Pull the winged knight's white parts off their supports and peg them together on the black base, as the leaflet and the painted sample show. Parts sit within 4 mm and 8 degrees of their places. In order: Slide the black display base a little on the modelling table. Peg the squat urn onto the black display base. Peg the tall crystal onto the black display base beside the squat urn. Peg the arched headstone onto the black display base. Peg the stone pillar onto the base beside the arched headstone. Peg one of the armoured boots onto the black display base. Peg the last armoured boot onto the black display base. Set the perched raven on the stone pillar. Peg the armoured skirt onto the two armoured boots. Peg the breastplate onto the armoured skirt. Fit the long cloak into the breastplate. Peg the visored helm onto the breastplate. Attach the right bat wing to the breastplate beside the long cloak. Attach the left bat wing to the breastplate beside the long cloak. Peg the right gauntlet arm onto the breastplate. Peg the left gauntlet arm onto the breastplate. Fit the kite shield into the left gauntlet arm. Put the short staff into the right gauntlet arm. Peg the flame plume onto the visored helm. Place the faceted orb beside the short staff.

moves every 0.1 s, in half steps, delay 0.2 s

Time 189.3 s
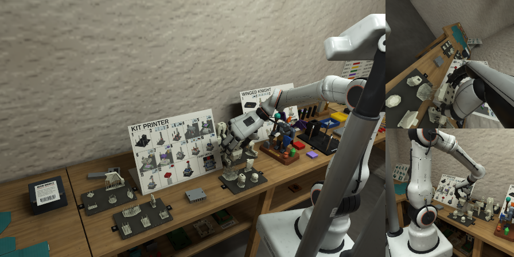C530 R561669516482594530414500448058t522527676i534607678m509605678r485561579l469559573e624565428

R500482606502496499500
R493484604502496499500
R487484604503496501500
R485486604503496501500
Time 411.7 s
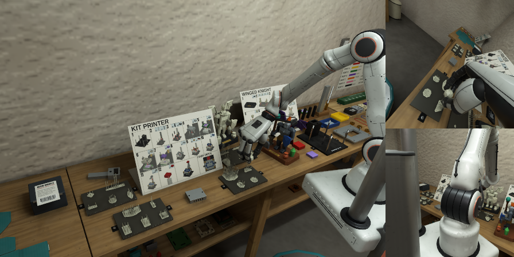C530 R576679516500600501416500446021t521546676i534586678m508588677r486560580l469559572e648544479

R463450576502494499500
R461448579503494501500
R461448579503494501500
R461448577502494499500
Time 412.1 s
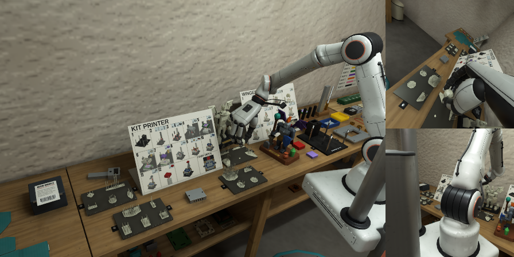C530 R567668534500600502418501443021t521546676i534586678m508588677r486560580l469559572e644549486

R461448577502494499500
R461448577503496501500
R463450576503496501500
R463454576503496501500
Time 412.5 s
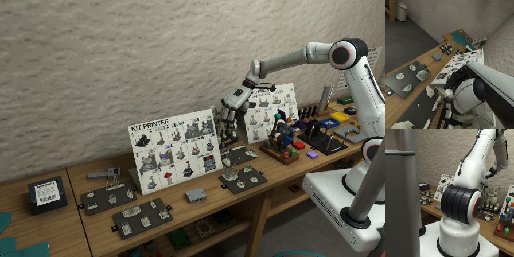C530 R558657551500600502421502439021t521546676i534586678m508588677r486560580l469559572e639557495

R466462569
R471472556501498502500
R480486541
R488500527503498501500
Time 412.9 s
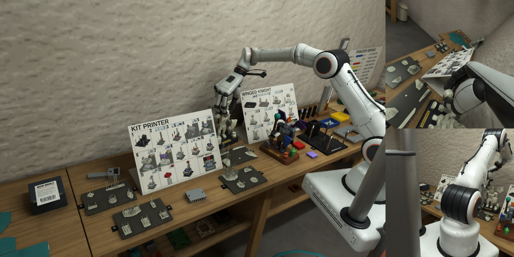C530 R551649564500600502422502437021t521546676i534586678m508588677r486560580l469559572e632572505

R496502512
hold
hold
hold
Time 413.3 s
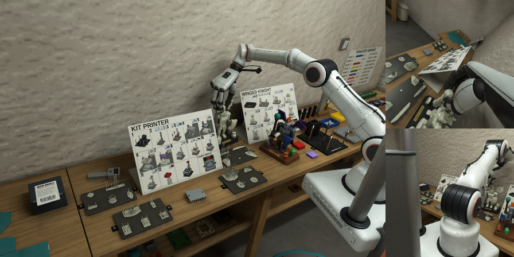C530 R549649570500600503423502436021t521546676i534586678m508588677r486560580l469559572e630578508

hold
hold
R503500497500502500500
R503504497
R504504499500502500500
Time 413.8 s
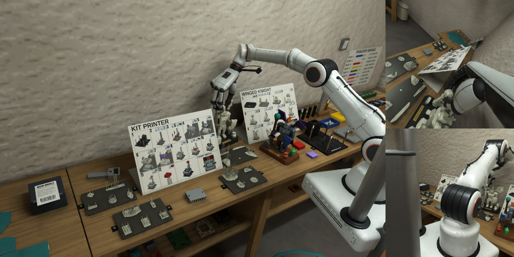C530 R549649570500600503422502437021t521546676i534586678m508588677r486560580l469559572e631577508

R504502499
R503500497
R501500497
hold
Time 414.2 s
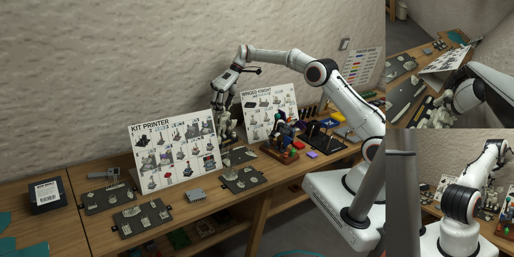C530 R549650570500600503422502438021t521546676i534586678m508588677r486560580l469559572e631577508

R502500499
R504500499
hold
R504500499
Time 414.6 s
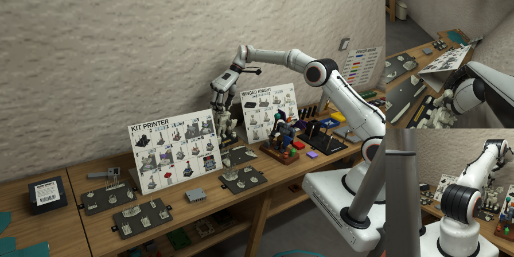C530 R549651570500600503422502438021t521546676i534586678m508588677r486560580l469559572e631577508

hold
R501502497
hold
R503500497
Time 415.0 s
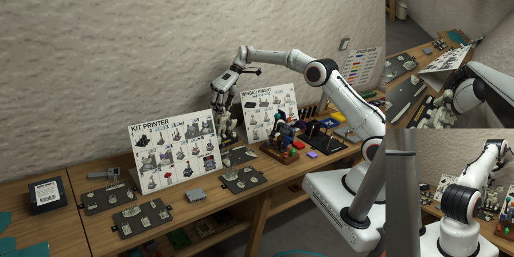C530 R549651570500600503422502438021t521546676i534586678m508588677r486560580l469559572e631577508

R504498499
hold
hold
hold
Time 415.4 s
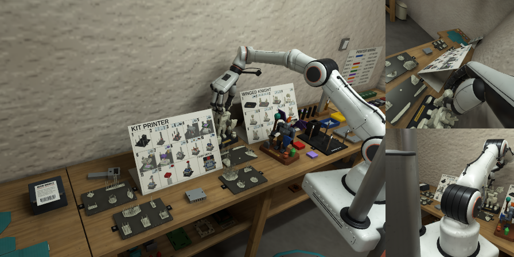C530 R549652570500600503422502438021t521546676i534586678m509588677r486560580l469559572e631577508

hold
hold
R503496497
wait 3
R503502497
R503506497
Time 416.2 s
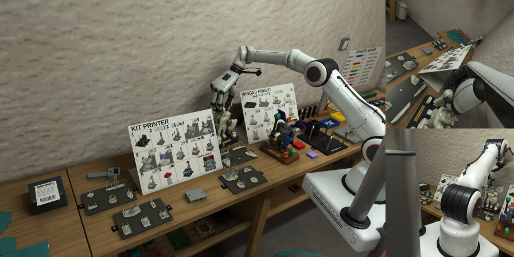C530 R549652569500600503422502438021t521546676i534586678m509588677r486560580l469559572e631577508

R503508497
R504508499
R504506499
hold
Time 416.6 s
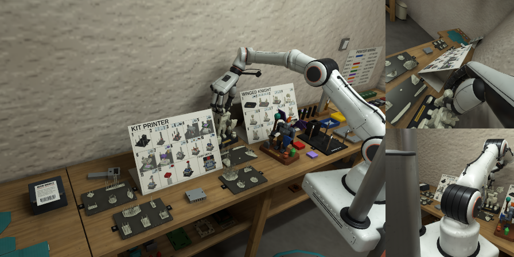C530 R549654569500600503422502438020t521546676i534586678m508588677r486560580l469559572e631577508

hold
R504496501
R506494504
R508494506
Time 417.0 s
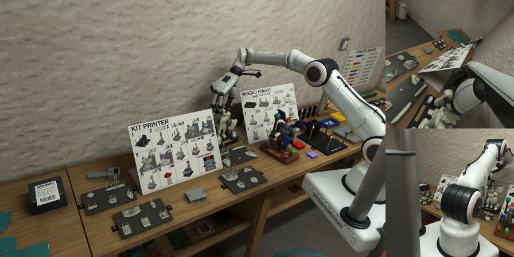C530 R549654570500600503422502438020t521546676i534586678m508588677r486560580l469559572e631577508

R508494506
R506494504
R505496502
hold
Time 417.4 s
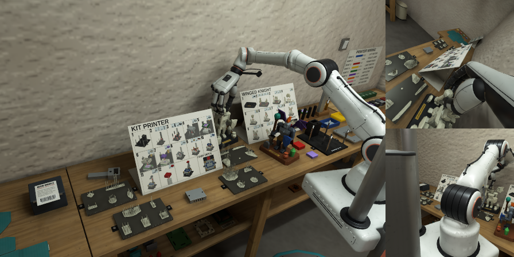C530 R550653571500600503422502438021t521546676i534586678m509588677r486560580l469559572e631578509

hold
hold
Rt501510497i499494498m500496498
R503496497t501500500i500499500m500499500
Rt500499500i500501500m500501500
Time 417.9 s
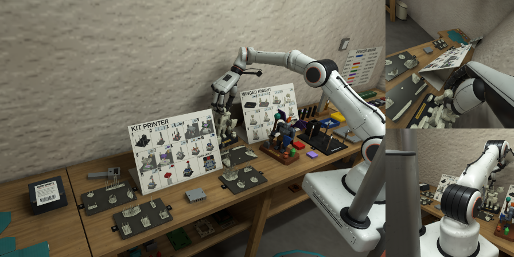C530 R550653571500600503422502438021t521545676i534587678m509588677r486560580l469559572e631578509

Rt500499500i500502500m500502500
R501498497t500499500i500502500m500502500
Rt500498500i500503500m500502500
Rt500492500i499510500m500509500r500499502l501497503
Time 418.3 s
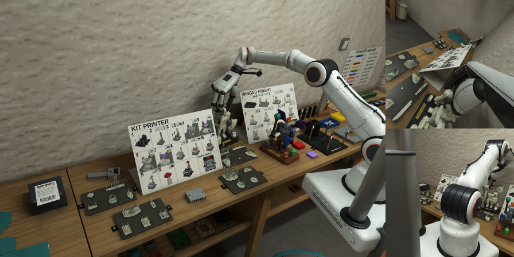C530 R550653571500600503422502438026t521543676i535589678m509591677r486560580l469559572e631578509

Rt500491500i499511500m500510500r500497509l501496505
Ri499507500m500507501l501497508
Ri500502500m500501501r500499504l501499506
R504494499r500500503l501499504
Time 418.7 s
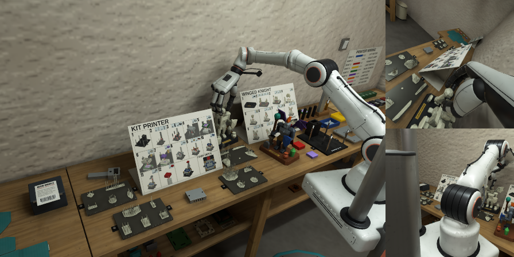C530 R550653571500600503422502438045t521534676i534600678m509600678r486558587l470555578e631578509

R504484499r500500503l500500503
R503470497
R503456497r500500503l500500502
R501448497r500500503l501500502
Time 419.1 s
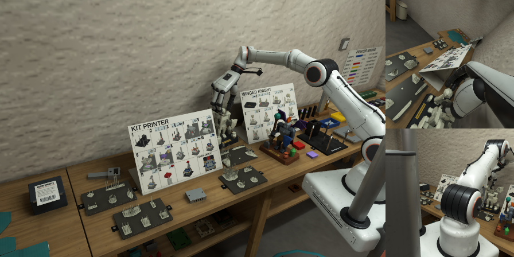C530 R550649571500600503422502438045t521533676i534600678m509599678r486558591l469555583e631577508

R502450499
R504462499
R504478499
hold
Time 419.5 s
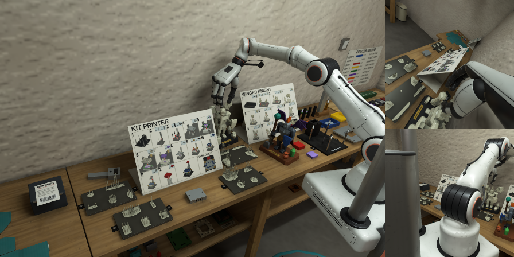C530 R550640571500600503422502438045t521533676i534600678m509599678r486558594l470555585e632576508

hold
hold
hold
R509488484t501494500i500505500m500506500
R519480468t501489500i500511500m500511500
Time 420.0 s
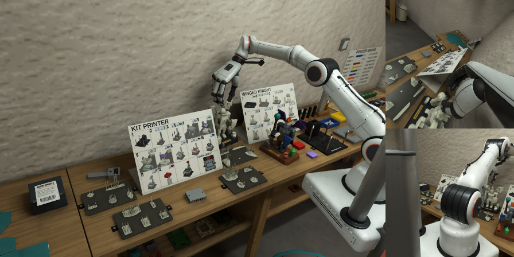C530 R550639571500600503422502438045t521533676i534600678m509599678r486558594l470555585e631577508

R531472449t500485500i500515500m500515500
R539472436t500483500i500516500m500516500
R546472425i500511500m500512500
R547474421
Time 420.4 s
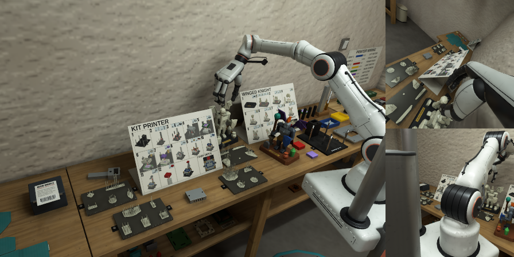C530 R555636563500600503422502438072t521520677i534613678m509613678r486558594l470555585e637562499

R543476428
R535480442
R526486459
R518490471
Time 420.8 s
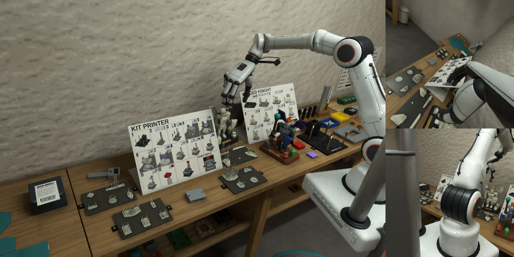C530 R564630546500600504422502438090t521511676i534621678m509622678r486558594l470555585e646548485

R511494483
hold
hold
hold
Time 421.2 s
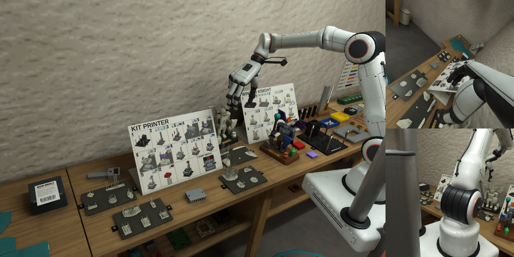C530 R567629542500600504422502438090t521511676i534621678m509622678r486558594l470555585e648545482

hold
hold
hold
hold
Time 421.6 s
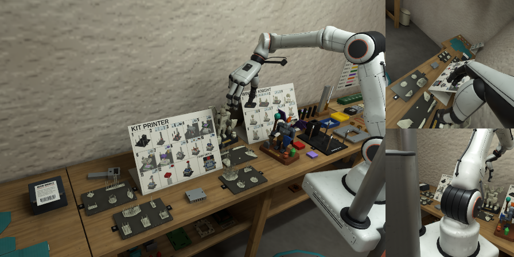C530 R567629543500600503422502438090t521511676i534621678m509622678r486558594l470555585e648546483

hold
hold
hold
hold
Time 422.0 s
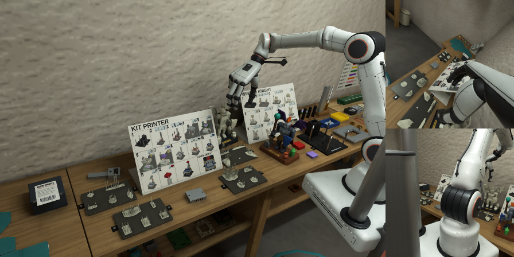C530 R567629543500600503422502438090t521511676i534621678m509622678r486558594l470555585e648546483

hold
hold
hold
hold
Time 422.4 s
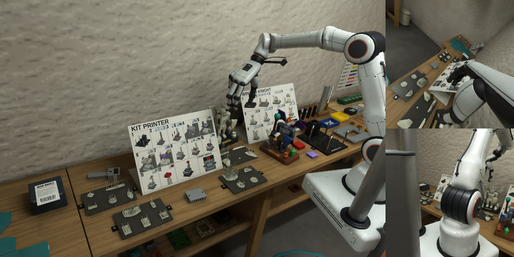C530 R567629543500600503422502438090t521511676i534621678m509622678r486558594l470555585e648546483

done
